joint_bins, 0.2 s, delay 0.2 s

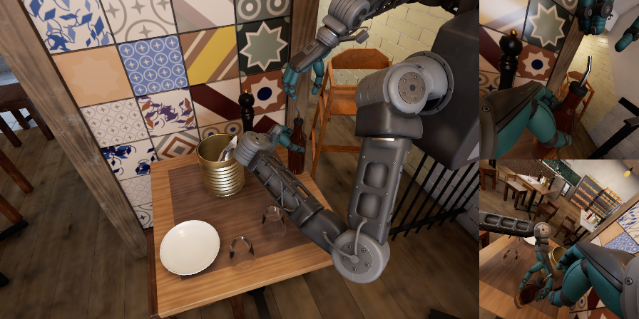R joints 107 -10 -88 95 -90 55 -151, 281 287 354, 0 -1 -100, 16 99 -1, 47, tips 15 16 124, 21 78 125, 4 78 125, -12 78 122. L joints -39 22 41 130 101 -82 -2, 273 300 184, -17 -81 -56, -98 21 -1, 50, tips 15 -12 125, 21 -76 125, 4 -79 125, -13 -78 121. Torso joints 337. Base. Camera -319 692 764, 70 -23 -68, -37 -93 -7

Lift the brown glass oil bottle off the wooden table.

128 128 128 128 128 128 128 125 128 128 128 128 128 128 128 128 128 128 128 128 128 128 128 128 128 128 128 94 128 128 128 128 128 128 128 128 128 128 128 128 128 128 128 128
